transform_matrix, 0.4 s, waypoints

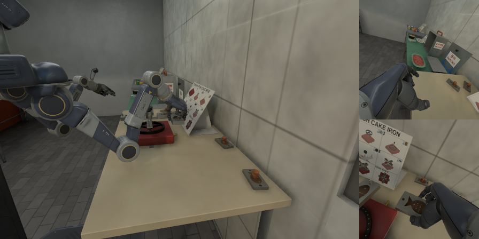R 521 -384 167, 20 21 -96, 70 -71 -1, 34, tips 16 13 124, 15 78 125, 6 45 63, -10 43 56, -22 42 51. L 636 244 200, 66 -49 -58, -60 -80 0, 48, tips 14 -4 124, 15 -90 126, 6 -44 74, -10 -40 66, -21 -39 59. Base. Camera -161 -855 443, 79 52 -33, 56 -83 0
right matrix: 0.685 0.700 0.202 0.521 0.668 -0.714 0.209 -0.384 0.291 -0.008 -0.957 0.167; gripper: 0.034; thumb: 0.016 0.013 0.124; index: 0.015 0.078 0.125; middle: 0.006 0.045 0.063; ring: -0.010 0.043 0.056; little: -0.022 0.042 0.051
left matrix: 0.461 -0.598 0.655 0.636 -0.345 -0.801 -0.489 0.244 0.817 -0.001 -0.576 0.200; gripper: 0.048; thumb: 0.014 -0.004 0.124; index: 0.015 -0.090 0.126; middle: 0.006 -0.044 0.074; ring: -0.010 -0.040 0.066; little: -0.021 -0.039 0.059
base: 0.000 0.000 0.000

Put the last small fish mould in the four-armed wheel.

right matrix: 0.690 0.700 0.185 0.486 0.666 -0.714 0.219 -0.240 0.285 -0.027 -0.958 0.187; gripper: 0.019; thumb: 0.017 0.032 0.122; index: 0.017 0.060 0.122; ring: -0.010 0.044 0.055; little: -0.021 0.042 0.051
left matrix: 0.461 -0.598 0.655 0.636 -0.345 -0.801 -0.489 0.244 0.818 -0.001 -0.576 0.200; thumb: 0.015 -0.004 0.124; index: 0.015 -0.089 0.126
